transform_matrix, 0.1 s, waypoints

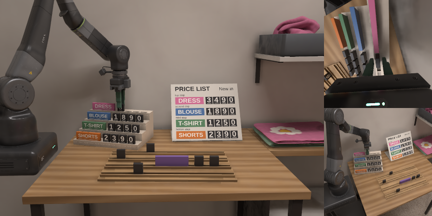R 421 252 947, 0 0 -100, 31 95 0, 24. Base. Camera 572 -1167 1225, 2 98 -20, 100 -3 -1
matrix: -0.950 0.313 0.000 0.421 0.313 0.950 -0.005 0.252 -0.001 -0.005 -1.000 0.947; gripper: 0.024
base: 0.000 0.000 0.000

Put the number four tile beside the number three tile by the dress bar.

matrix: -0.950 0.313 0.003 0.436 0.313 0.950 0.000 0.233 -0.003 0.001 -1.000 0.981
base: 0.000 0.000 -0.001
